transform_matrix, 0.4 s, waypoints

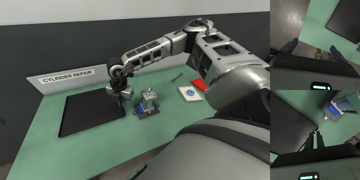R 376 -141 100, -1 0 -100, -78 -62 1, 12. L 395 257 253, 0 0 -100, 0 -100 0, 110. Base. Head -33 45. Camera 108 -44 477, 59 -39 -71, -54 -84 0
right matrix: 0.620 -0.785 -0.007 0.376 -0.785 -0.620 -0.002 -0.141 -0.003 0.007 -1.000 0.100; gripper: 0.012
left matrix: 1.000 0.001 0.000 0.395 0.001 -1.000 0.000 0.257 0.000 0.000 -1.000 0.253; gripper: 0.110
base: 0.000 0.000 0.000
head: -0.575 0.784

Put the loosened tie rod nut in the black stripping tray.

right matrix: 0.304 -0.953 0.002 0.401 -0.953 -0.304 0.005 -0.103 -0.004 -0.004 -1.000 0.044; gripper: 0.000
head: -0.573 0.784
